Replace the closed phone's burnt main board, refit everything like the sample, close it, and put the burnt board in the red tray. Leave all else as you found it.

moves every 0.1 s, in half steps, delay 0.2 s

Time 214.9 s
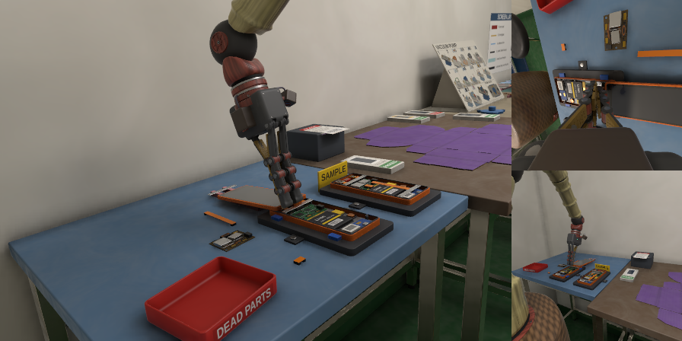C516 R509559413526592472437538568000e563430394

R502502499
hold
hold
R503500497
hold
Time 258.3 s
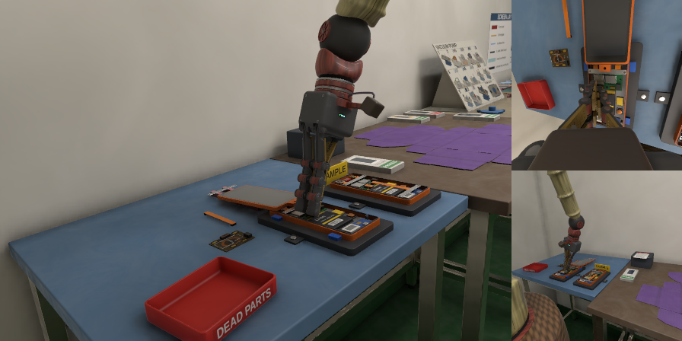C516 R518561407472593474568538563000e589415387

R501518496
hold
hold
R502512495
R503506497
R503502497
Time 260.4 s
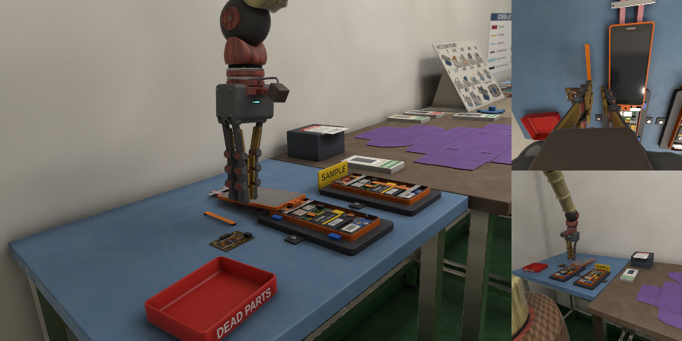C516 R486555419495600494573508567017e564426388

R489532504
R506520498
hold
hold
hold
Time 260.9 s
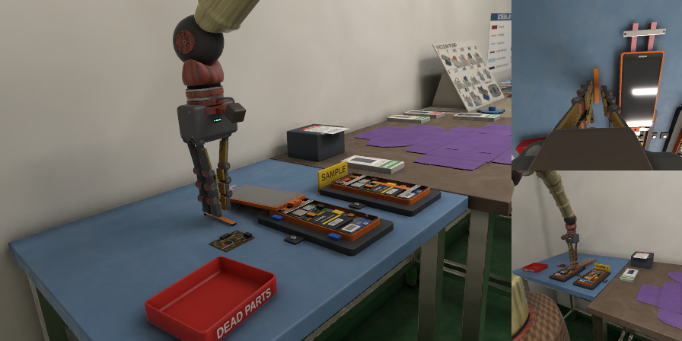C516 R478562422500600499574500567017e558433388

R500506500500502500500
R500514500500504500500
R502514499
R502506499
R502502499
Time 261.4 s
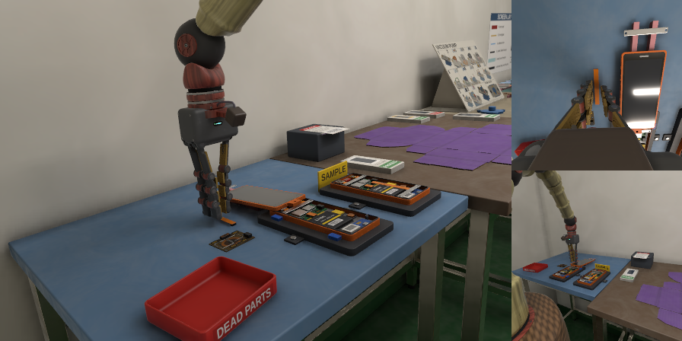C516 R478564422500600499575500566017e556435389

R504504499
hold
hold
R502500499500500500491
hold
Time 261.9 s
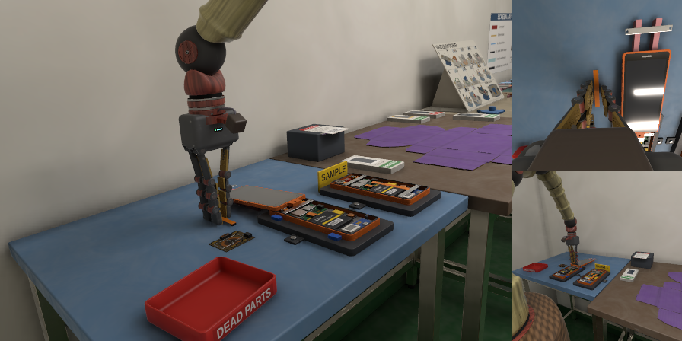C516 R478566422500600500575500566017e556435389

hold
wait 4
R503498497500500500497
hold
hold
hold
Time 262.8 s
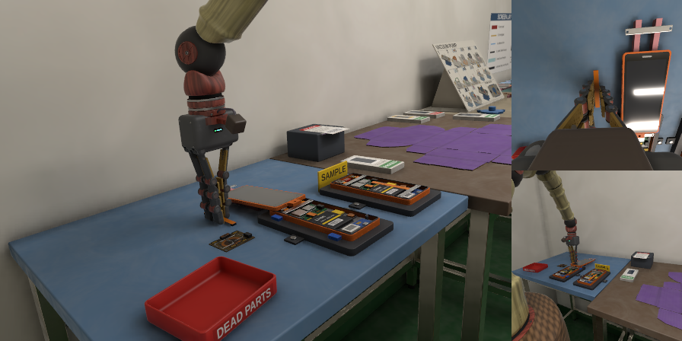C516 R478566422500600500575500566009e556435389

hold
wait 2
R502484499
R506470498
R517454494
R538452486
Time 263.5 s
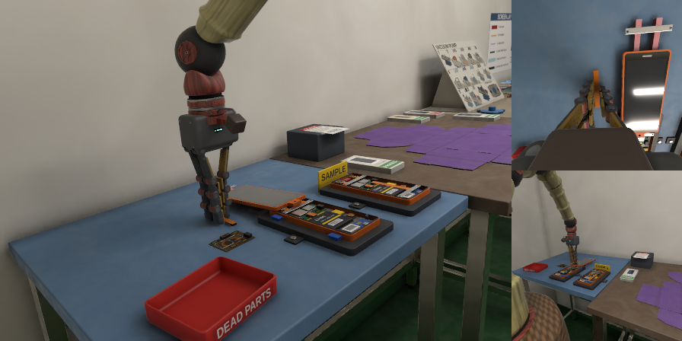C516 R478564422500600500575500566009e557434389

R567466478
R591488469
R600498466500498500500
R600498466
R600500466499498498500
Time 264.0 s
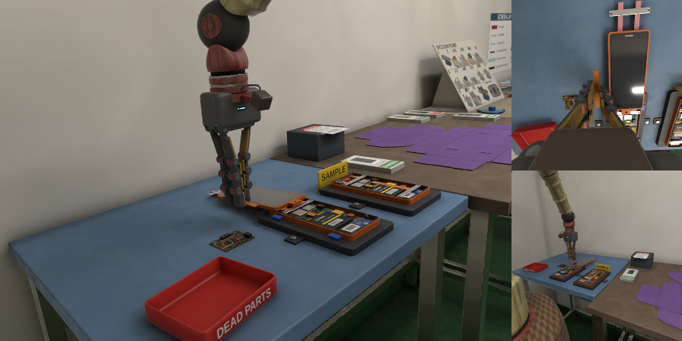C516 R494557417499600500575501566009e570421384

R600500464
R596498465
R589498470499498498500
R568498477
R545498484
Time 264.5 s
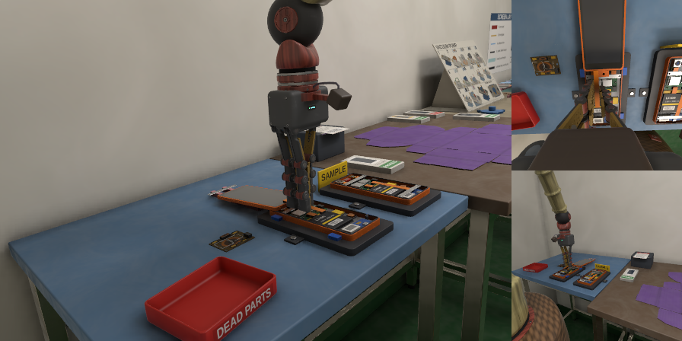C516 R520558407499600500574501567009e586411378

R522498490
R509498497
hold
hold
R504504499
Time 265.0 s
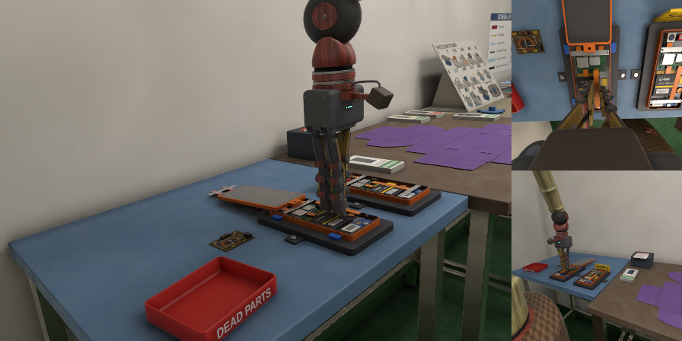C516 R529559405500600500573500568009e589410377

R504512501
R503512501
R501504502
R502498499
hold
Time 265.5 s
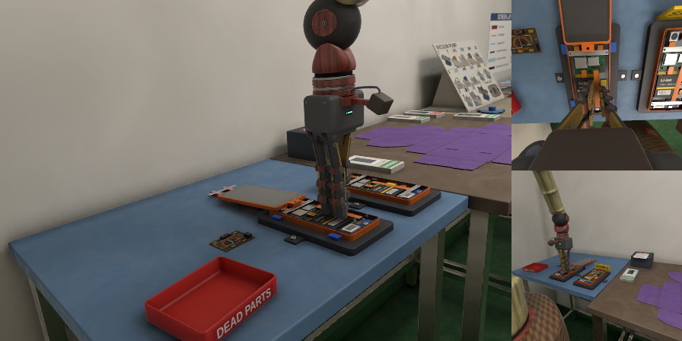C516 R529561405500600499573500568009e588411378

hold
R502498499500500500505
hold
hold
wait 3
R502492499
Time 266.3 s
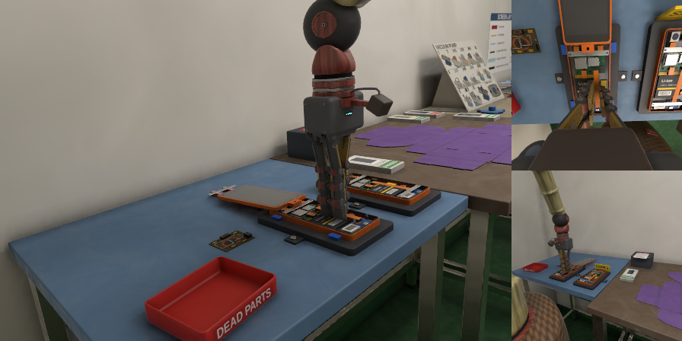C516 R529561405500600499573500568012e588411378

R502478499
R501474502494500506486
R498482505483502519500
R495492508476502528500
R491496512473500531500
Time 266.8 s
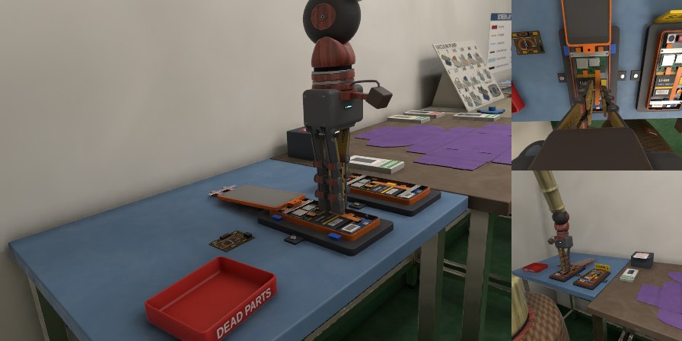C516 R528558405497600496573505568014e591409378

R493498509476500528500
R494498506482502521500
R497496503490502514500
R500496500496500506500
hold
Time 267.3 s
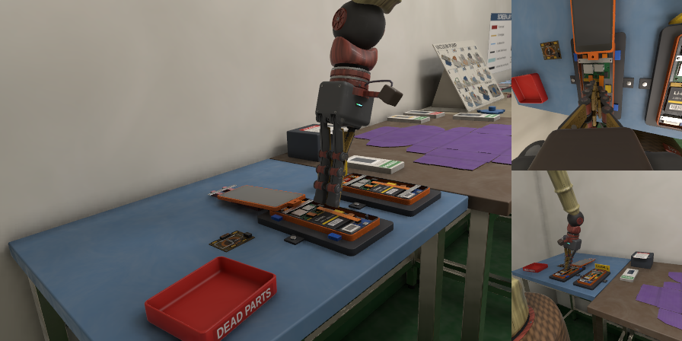C516 R526558408473593476569536563000e596412385

hold
R510504488500504500500
R518508479500508500500
R518510481500508500500
R511506490
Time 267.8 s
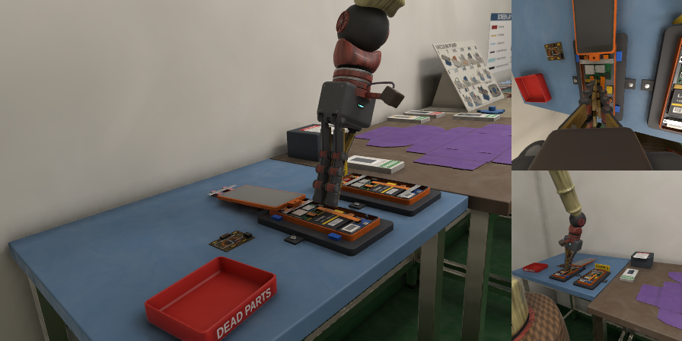C516 R527559406472593475570537561000e597412384

R504506494500502500500
R501504497
R504502499
R504500499
R504500499500496500500
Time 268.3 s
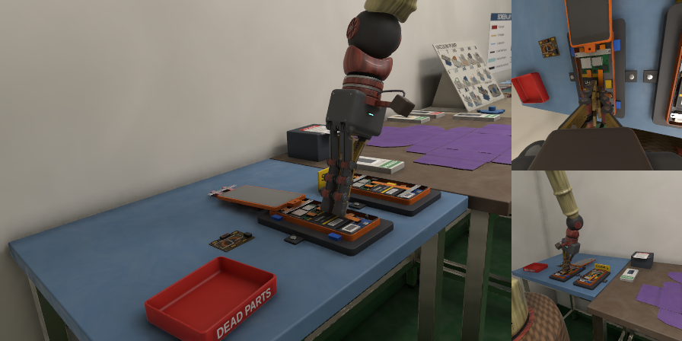C516 R528561404471593476572537559000e597412384

R504500499500494500500
R504500499500492500500
R504500499500492500500
hold
hold
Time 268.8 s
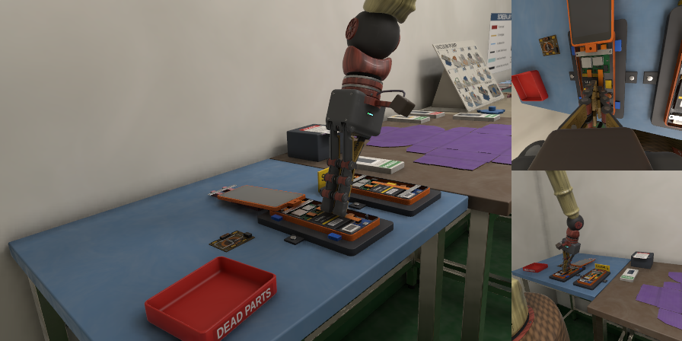C516 R528561404472593475569538562000e596412385

R501504497
R501506497
R501510497
R501512497
R501516497
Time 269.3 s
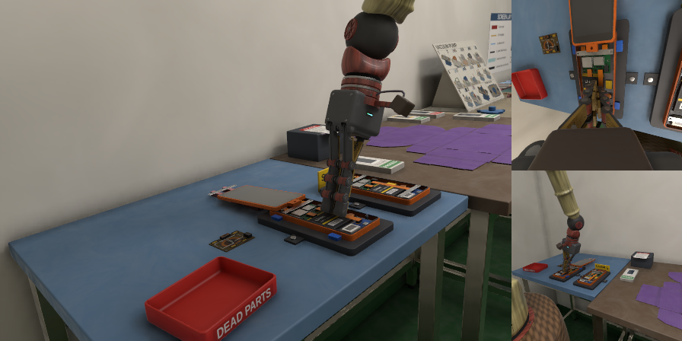C516 R528561404472593475568538563000e596413385

R501518496
hold
R501516496
R501512497
R503506497
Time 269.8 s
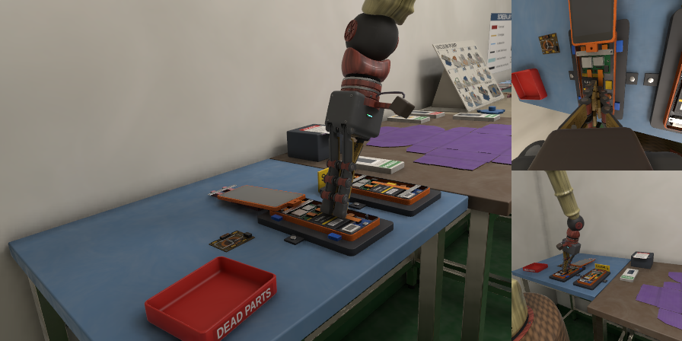C516 R528561404472593475568538563000e595413385

R503502497
R504496499
hold
hold
hold
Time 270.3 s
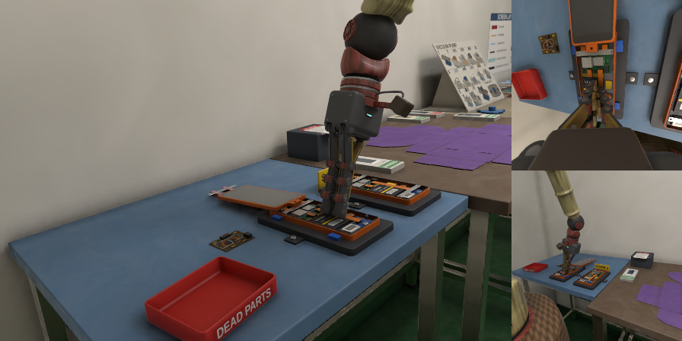C516 R528561404473593474568537563000e596413385

R502480499
R498466505500502500527
R477464523501520496500
R456478543498538490500
R439488560499552485500
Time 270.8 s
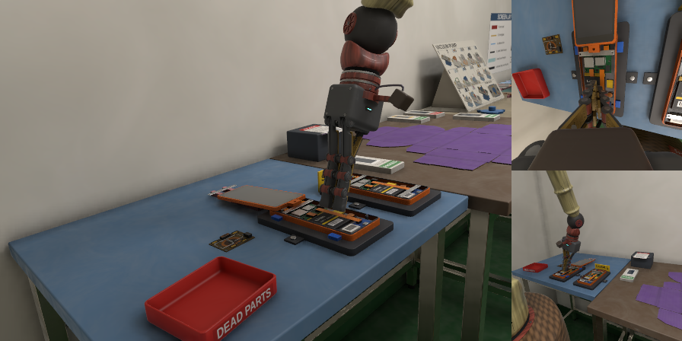C516 R527557405472593475570537561000e597410384

R432496571498560484500
R430496572501562485500
R432496571501562485500
R432494569501562485500
R430496572501562485500
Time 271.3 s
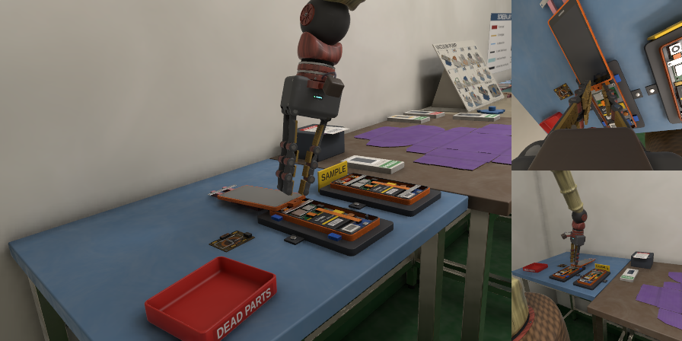C516 R509555423477597488595525517027e584415390

R430496572501562485500
R430498572501562485500
R430496570501562485500
R432498569501562485500
R438500565501560485500
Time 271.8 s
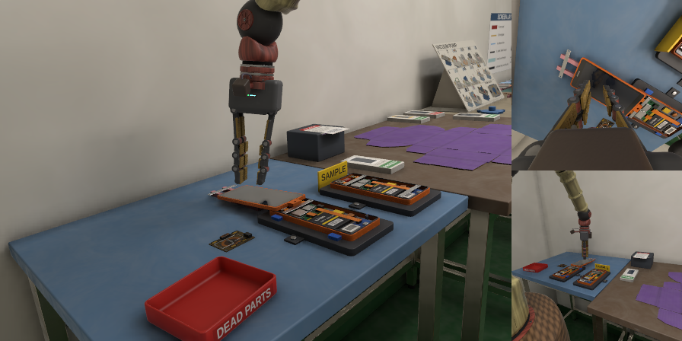C516 R490555443489599497591509461027e567428399

R448506555500552487500
R469518532500530494500
R491526512502510499500
R504516499
hold
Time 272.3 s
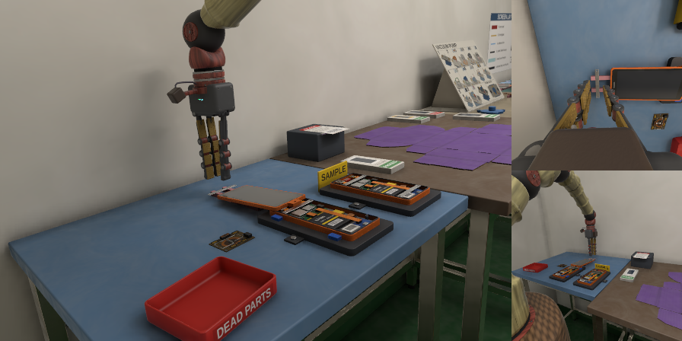C516 R476558457501600499568499426027e555444407

hold
R502498499
hold
R502496499
R502500499
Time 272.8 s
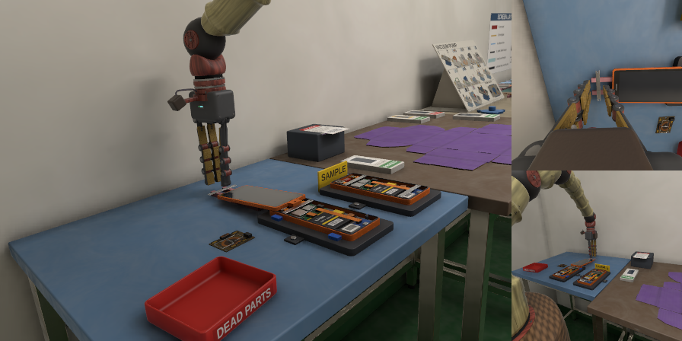C516 R476560457500600500568500426027e555444406

R504510501
R504516501
R504514501
R501508502
R496502506
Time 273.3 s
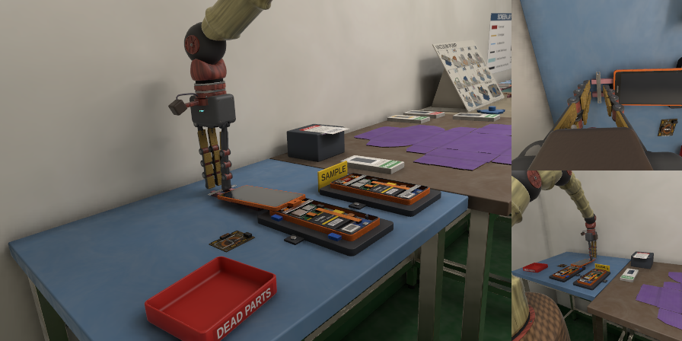C516 R476563458500600500568500426027e555446407

R494498506
hold
hold
hold
hold
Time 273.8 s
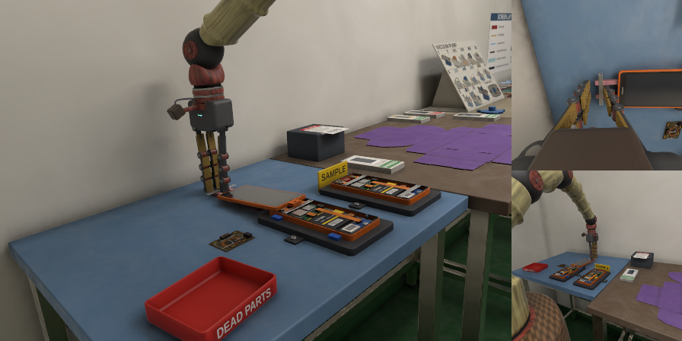C516 R475564459500600500568500426027e554447408

R502496499500500500481
hold
hold
hold
hold
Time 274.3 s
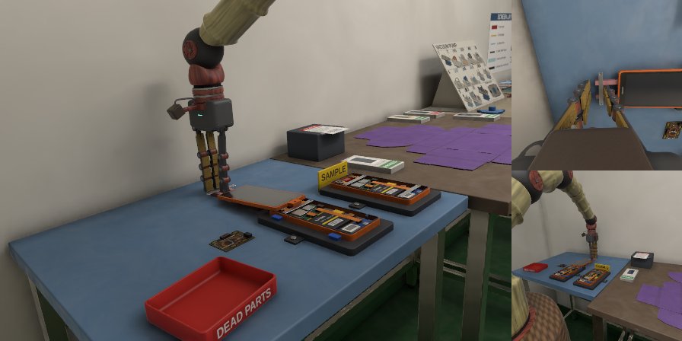C516 R475564459500600500568500426023e554448408

hold
hold
hold
R504496499500500500497
hold
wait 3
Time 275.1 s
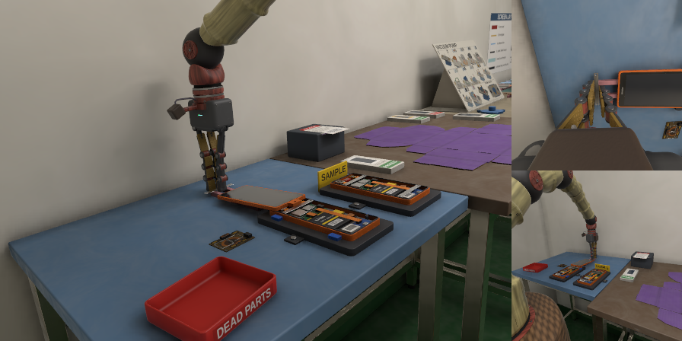C516 R475564459500600500568500426008e554447408

hold
R502484499
R504472499
R508456493501494502500
R515450484500482500500
R528462471500460500500
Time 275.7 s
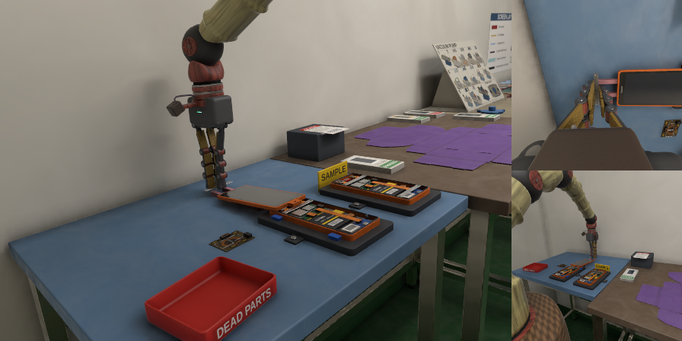C516 R475561459500600500568500427008e555444407

R542484457500438500500
R547494449500428500500
R549494446500426500500
R549496446500426500500
R549496448500426500500
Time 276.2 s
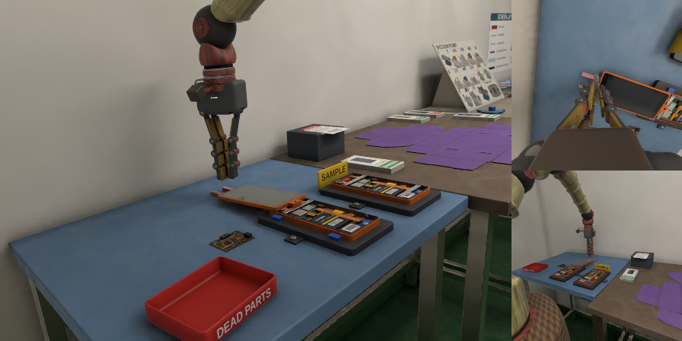C516 R484555449499600500595501468008e563432400

R549496448499426498500
R549494448499428498500
R549496448499428498500
R549496448500426500500
R551496447500426500500
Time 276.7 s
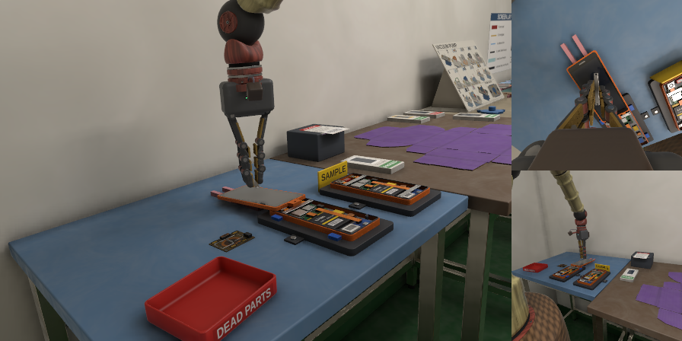C516 R497555435499600500593500536008e571422392

R549494448500426500500
R549496448499426498500
R549496448499426498500
R549496448499428498500
R549496448500428500500
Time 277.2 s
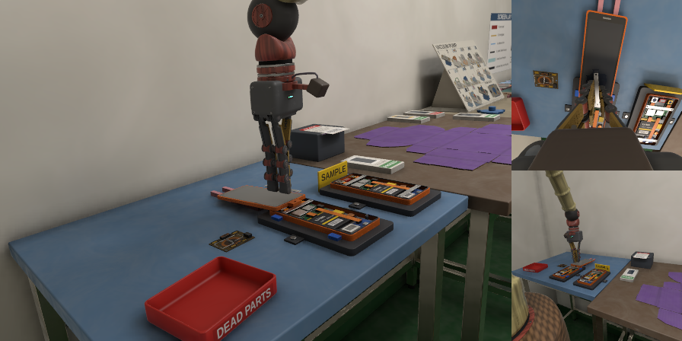C516 R510555421499600500548500588008e580414384

R549496446500426500500
R549496446500426500500
R549496448500426500500
R549496448499428498500
R548496451499430498500
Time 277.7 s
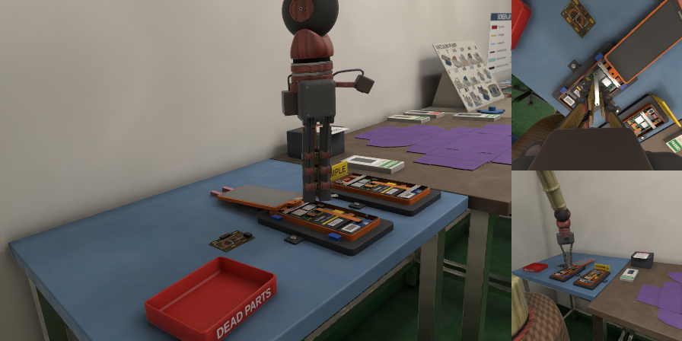C516 R523555406499600501480499598008e589408376

R544498457498436501500
R530510470498458501500
R515520484500480500500
R506516494499492498500
hold
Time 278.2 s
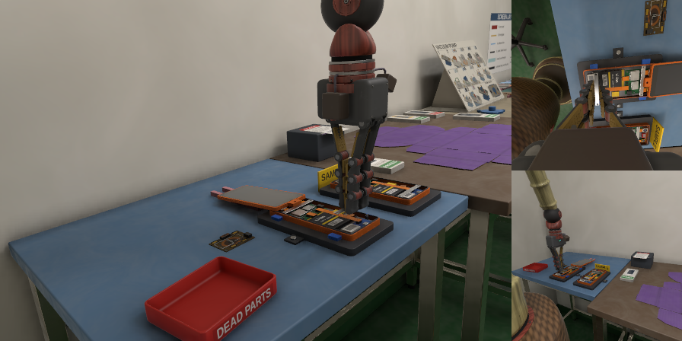C516 R533557396498600500433499575008e594406372

hold
hold
hold
R502504499500502500500
R502512499
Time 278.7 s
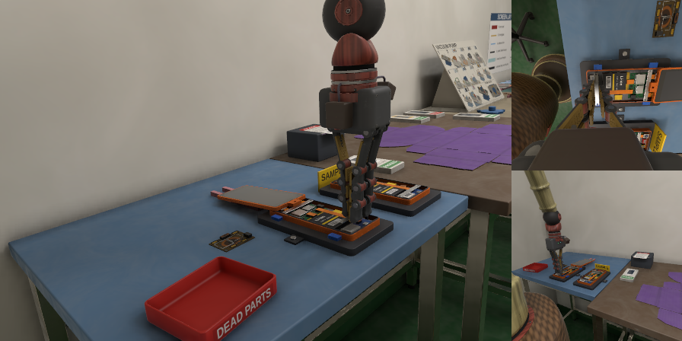C516 R534558395499600500432500573008e593407372

R502512499
R502504499
R502500499
R504500499
hold
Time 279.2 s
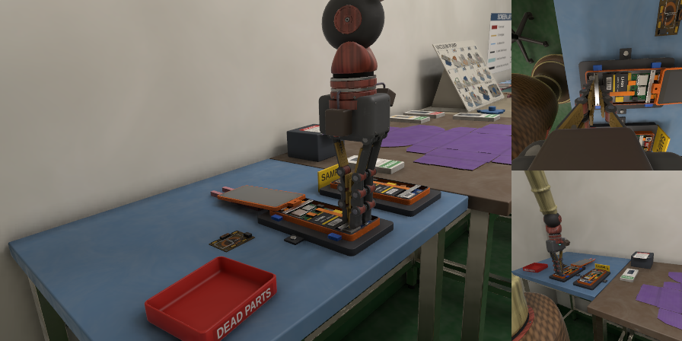C516 R533561395499600500432500574008e591408373

hold
hold
hold
R504498499
hold
hold
R504498499500500500506
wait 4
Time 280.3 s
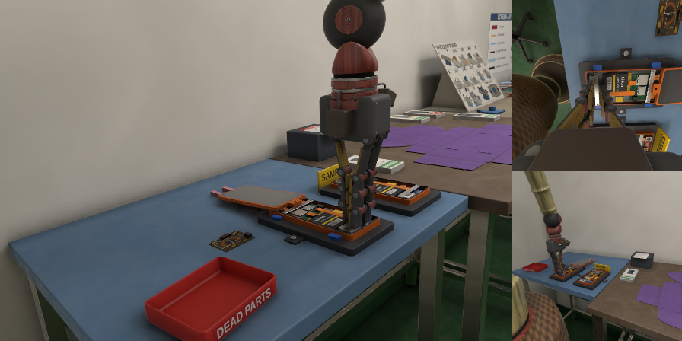C516 R534561395499600500432500574010e591408373

hold
R502496499
R502492499
R502486499
R502482499
R502484499
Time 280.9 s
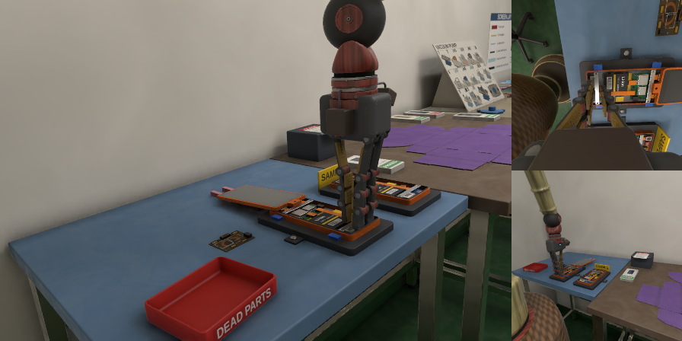C516 R534560395499600500432500574014e592407372

hold
hold
hold
R498482501500504500500
R494470506500510500540
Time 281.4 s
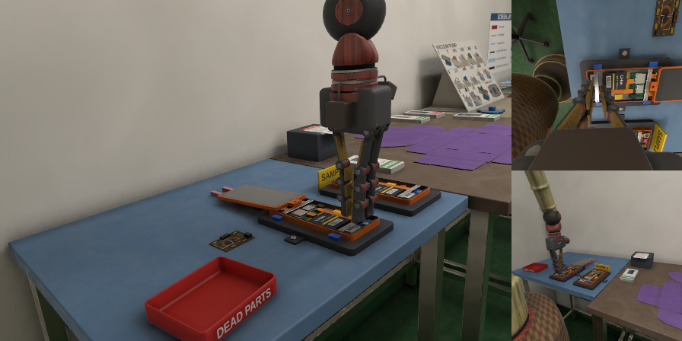C516 R534558395499600500432500574014e593407372

R479476525499528498540
R462492543499550496540
R450500556501562496540
R447500560501566496540
R447498560501568496540
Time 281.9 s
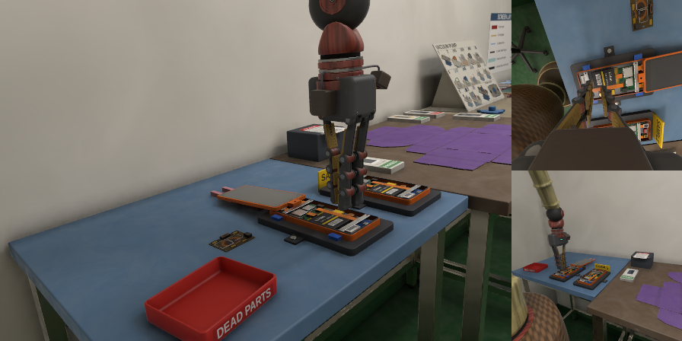C516 R527555402501600499455501589022e588409376

R446496558501570497540
R447496560501570497540
R447498560501568497540
R445498560501568497533
R447498560501568497500
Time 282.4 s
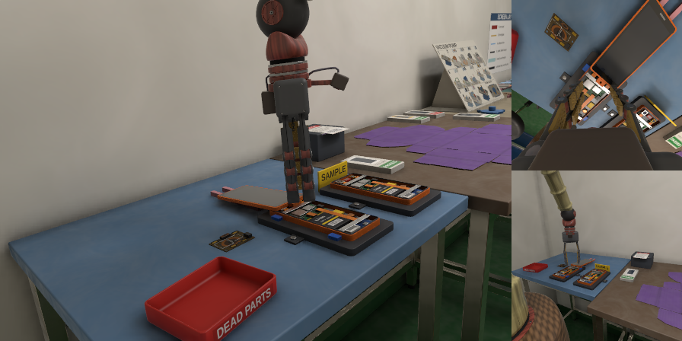C516 R512555419505600497519502598066e576417386

R450498556501566497500
R456500550501558497500
R473508531499538498500
R488516513500518500500
R499512503
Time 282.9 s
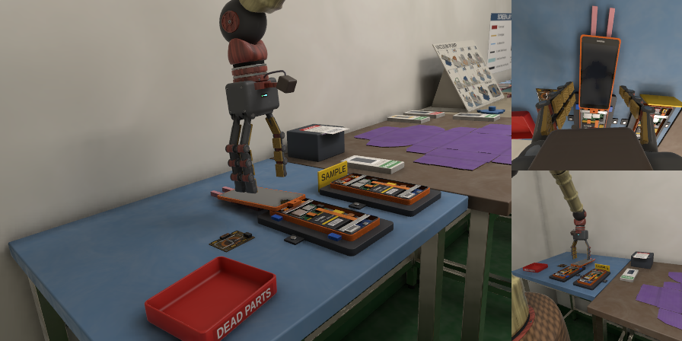C516 R498555434506600494570501571094e567427396

hold
hold
hold
R502506499
R501512497503502501500
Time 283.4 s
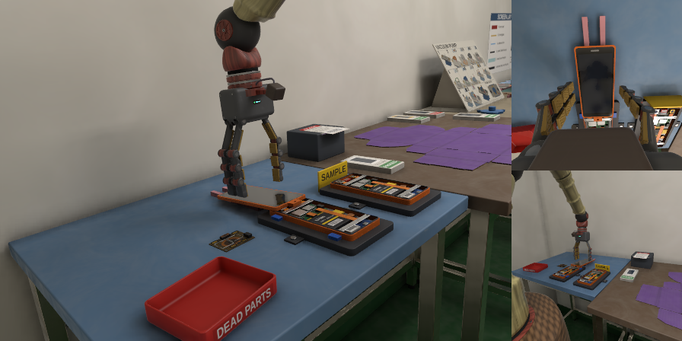C516 R497558435505600493573501568094e566428396

R501512497
R501506497
R502504499
R502504499
hold
